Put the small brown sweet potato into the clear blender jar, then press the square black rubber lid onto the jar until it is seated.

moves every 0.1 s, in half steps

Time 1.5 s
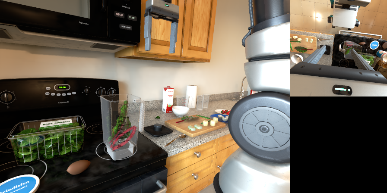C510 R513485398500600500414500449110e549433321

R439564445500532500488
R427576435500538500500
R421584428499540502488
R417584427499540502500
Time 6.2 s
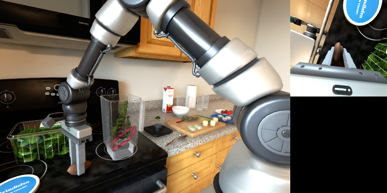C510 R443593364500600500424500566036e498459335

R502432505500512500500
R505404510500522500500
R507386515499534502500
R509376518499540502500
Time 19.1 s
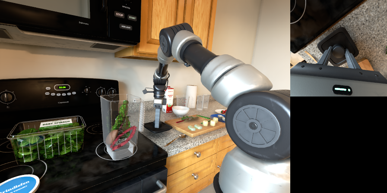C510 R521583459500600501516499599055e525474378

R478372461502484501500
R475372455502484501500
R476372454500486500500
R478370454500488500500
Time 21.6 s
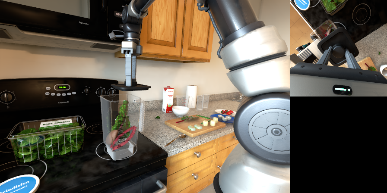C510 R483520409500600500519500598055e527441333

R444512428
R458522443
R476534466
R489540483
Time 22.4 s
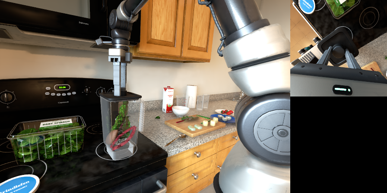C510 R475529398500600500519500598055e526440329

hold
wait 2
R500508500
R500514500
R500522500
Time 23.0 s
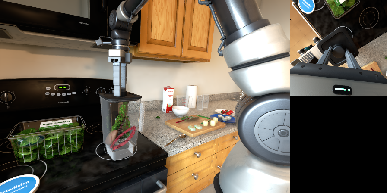C510 R475529398500600500518500598055e526440329

R500528500
R500534500
R500540500
hold
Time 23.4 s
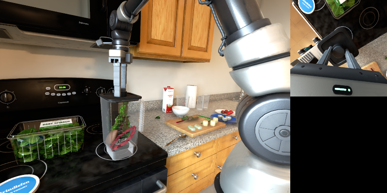C510 R475529398500600500518500598055e526440329

hold
R500528500
R500516500
R500506500
R500498500
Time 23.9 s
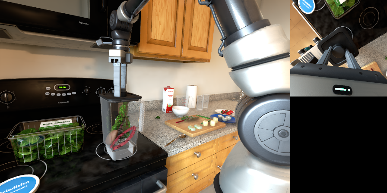C510 R475529398500600500518500598055e526440329

R500494500
R500492500
hold
hold
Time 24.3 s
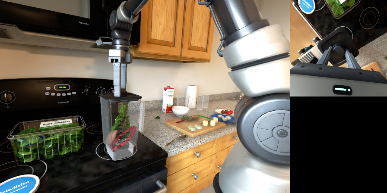C510 R475529398500600499518501598055e526440329

hold
R500498500
R500502500502500501521
hold
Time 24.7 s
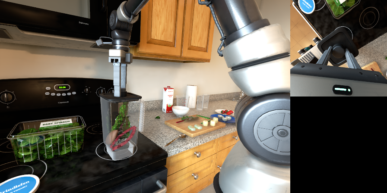C510 R475529398500600500519500598068e526440329

hold
hold
R500500500
R501484498
R503464497
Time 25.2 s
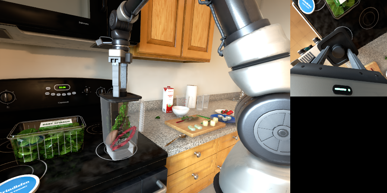C510 R475529398500600500519500598076e526440329

R507438492
R513420487
R518416479
R524422472
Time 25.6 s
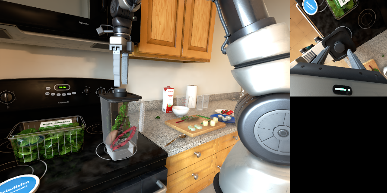C510 R476517396500600500518500598076e530438326

R527440471
R524460474
R516480484
R507492492
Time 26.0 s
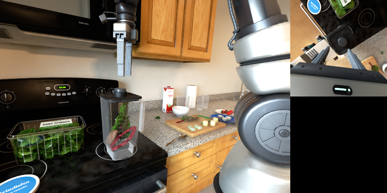C510 R480508392499600501519500598076e536435323

hold
hold
hold
hold
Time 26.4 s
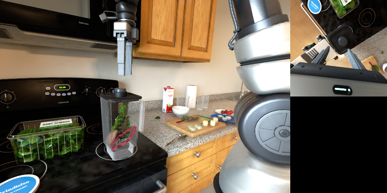C510 R480508391500600500518500598076e536435323

hold
hold
hold
hold
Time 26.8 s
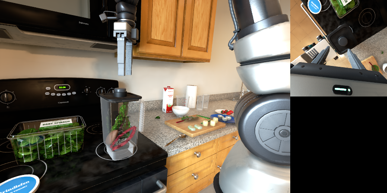C510 R480508391500600500518500598076e536435323

done
